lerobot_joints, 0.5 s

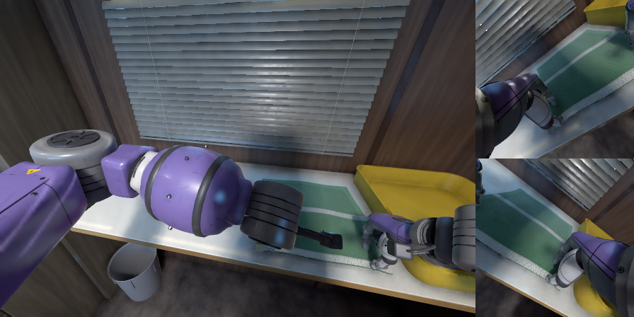R joints 134 69 -109 133 50 -66 74, 478 -216 867, 2 0 -100, 100 1 2, 14, tips 15 26 125, 15 67 126, 7 44 74, -10 40 66. L joints 123 24 -96 123 49 -92 100, 475 -5 867, 2 1 -100, -100 -1 -2, 15, tips 15 -26 125, 15 -68 125, 7 -44 74, -10 -40 66. Torso joints 325. Base. Head 12 30. Camera 201 18 1231, 85 17 -50, 20 -98 0
{"right_j1.pos": 134.1, "right_j2.pos": 69.4, "right_j3.pos": -109.0, "right_j4.pos": 133.4, "right_j5.pos": 49.7, "right_j6.pos": -66.3, "right_j7.pos": 74.1, "right_grip.pos": 15, "right_thumb_x.pos": 14.8, "right_thumb_y.pos": 26.3, "right_thumb_z.pos": 124.7, "right_index_x.pos": 15.3, "right_index_y.pos": 67.1, "right_index_z.pos": 125.7, "right_middle_x.pos": 6.6, "right_middle_y.pos": 43.7, "right_middle_z.pos": 73.9, "right_ring_x.pos": -10.0, "right_ring_y.pos": 39.9, "right_ring_z.pos": 65.9, "left_j1.pos": 123.3, "left_j2.pos": 24.4, "left_j3.pos": -96.1, "left_j4.pos": 122.6, "left_j5.pos": 49.0, "left_j6.pos": -91.7, "left_j7.pos": 99.9, "left_grip.pos": 15, "left_thumb_x.pos": 14.6, "left_thumb_y.pos": -26.3, "left_thumb_z.pos": 124.5, "left_index_x.pos": 15.0, "left_index_y.pos": -68.3, "left_index_z.pos": 125.4, "left_middle_x.pos": 6.6, "left_middle_y.pos": -43.7, "left_middle_z.pos": 73.8, "left_ring_x.pos": -10.1, "left_ring_y.pos": -40.2, "left_ring_z.pos": 65.9, "t1.pos": 325.2, "forward.pos": 0.0, "left.pos": 0.0, "turn_left.pos": 0.0, "pan.pos": 11.6, "tilt.pos": 29.9}

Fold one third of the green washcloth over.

{"right_j1.pos": 133.9, "right_j2.pos": 69.4, "right_j3.pos": -109.1, "right_j4.pos": 133.4, "right_j5.pos": 49.2, "right_j6.pos": -66.1, "right_j7.pos": 74.2, "right_grip.pos": 0, "right_thumb_x.pos": 14.7, "right_thumb_y.pos": 36.0, "right_thumb_z.pos": 124.8, "right_index_x.pos": 16.3, "right_index_y.pos": 55.2, "right_index_z.pos": 125.9, "right_middle_x.pos": 6.5, "right_middle_y.pos": 43.7, "right_middle_z.pos": 73.4, "right_ring_x.pos": -10.0, "right_ring_y.pos": 39.9, "right_ring_z.pos": 65.9, "left_j1.pos": 123.2, "left_j2.pos": 24.4, "left_j3.pos": -96.2, "left_j4.pos": 122.5, "left_j5.pos": 48.9, "left_j6.pos": -91.6, "left_j7.pos": 99.8, "left_grip.pos": 2, "left_thumb_x.pos": 15.6, "left_thumb_y.pos": -35.1, "left_thumb_z.pos": 124.6, "left_index_x.pos": 16.1, "left_index_y.pos": -58.5, "left_index_z.pos": 125.6, "left_middle_x.pos": 6.5, "left_middle_y.pos": -43.7, "left_middle_z.pos": 73.0, "left_ring_x.pos": -10.1, "left_ring_y.pos": -40.2, "left_ring_z.pos": 65.3, "t1.pos": 325.1, "forward.pos": 0.1, "left.pos": 0.0, "turn_left.pos": 0.0, "pan.pos": 11.6, "tilt.pos": 29.8}
